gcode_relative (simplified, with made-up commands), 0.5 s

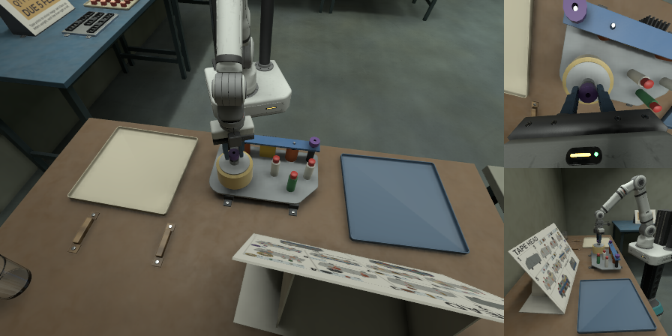R 496 -111 153, 0 0 -100, 2 100 0, 33. Base. Camera 980 -186 721, -59 16 -79, 24 97 2

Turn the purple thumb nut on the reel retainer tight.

G91 G1 X0.0 Y-0.4 Z0.0 A0.0 B0.0 C-0.3 S47.6
